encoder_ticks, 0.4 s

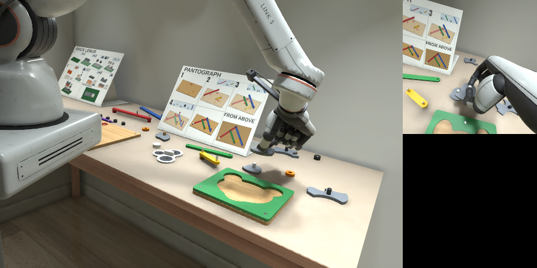R joints 75 42 98 -98 -52 104, 391 -514 83, 23 30 -93, 86 -51 5, 0, tips 25 52 154, 26 80 156, 9 64 89, -15 61 79, -31 59 72. Torso joints 556. Base. Camera -452 -454 369, 94 15 -30, 19 -98 9
2898,2527,3165,934,1451,3228,0,25,52,154,26,80,156,9,64,89,-15,61,79,-31,59,72,556,0,0,2048

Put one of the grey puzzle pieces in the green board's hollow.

2923,2551,3130,849,1281,3215,0,26,57,152,27,75,153,9,64,89,-15,61,79,-30,59,73,556,0,0,2048
